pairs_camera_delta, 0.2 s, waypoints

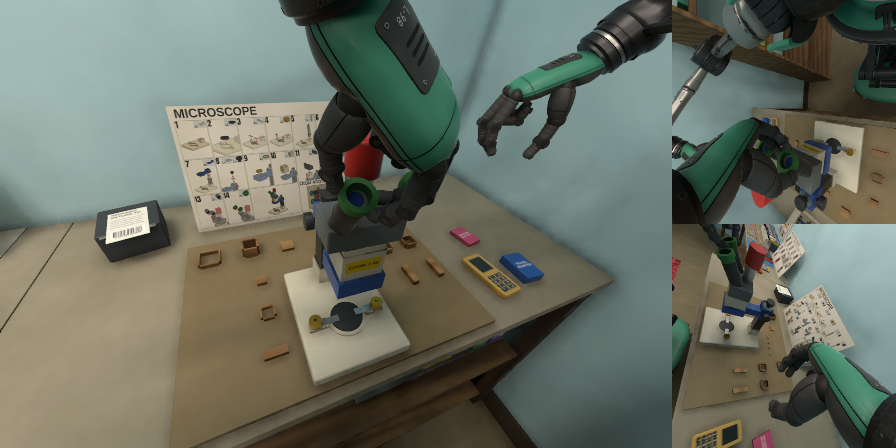R 284 -123 414, -5 79 61, -97 -17 15, 43, tips 15 18 124, 23 76 125, 6 76 125, -10 40 66, -22 39 60. L 20 -27 226, -20 37 91, -90 -43 -3, 27, tips 16 -26 124, 24 -68 125, 5 -67 125, -11 -43 56, -22 -42 51. Base. Head -14 26. Camera 441, 5 -79 -61

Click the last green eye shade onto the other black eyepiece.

R: position x=+0 y=+0 z=-1 grip=-1 thumb thumb_x=+0 thumb_y=-1 thumb_z=+0 index index_x=+0 index_y=+0 index_z=+0 middle middle_x=+0 middle_y=+1 middle_z=+0 ring ring_x=+0 ring_y=+0 ring_z=+0 little little_x=+1 little_y=+0 little_z=+0 | L: position x=+0 y=+0 z=+0 grip=+1 thumb thumb_x=+0 thumb_y=+1 thumb_z=+0 index index_x=+0 index_y=-1 index_z=+0 middle middle_x=+0 middle_y=+0 middle_z=-1 ring ring_x=+0 ring_y=+0 ring_z=+0 little little_x=+0 little_y=+0 little_z=+0 | base forward=+0 left=+0 turn_left=+0.0 | head pan=+0.1 tilt=+0.0
